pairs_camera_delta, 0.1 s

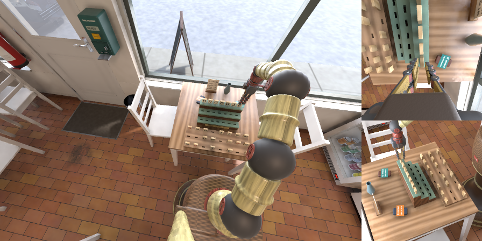R 463 -149 1005, 0 51 86, 17 -85 50, 19. Base. Camera 1757, 0 -50 -86

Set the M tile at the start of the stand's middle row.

position x=-21 y=-4 z=-23 rotation rx=-0.1 ry=+0.0 rz=+0.0 grip=+7 | base forward=+0 left=+0 turn_left=+0.0
